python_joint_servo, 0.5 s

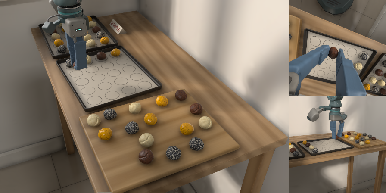R joints -27 51 104 -1 26 24, 507 235 87, -1 -2 -100, -7 100 -2, 25. Torso joints 267. Camera 353 -584 555, 34 73 -59, 91 -42 0
arm.servo_j([-0.464, 0.882, 1.823, -0.026, 0.450, 0.413])
arm.gripper.move(0.025)
torso.move(0.267)

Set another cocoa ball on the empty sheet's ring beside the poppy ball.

arm.servo_j([-0.588, 0.997, 1.645, -0.005, 0.509, 0.518])
arm.gripper.move(0.022)
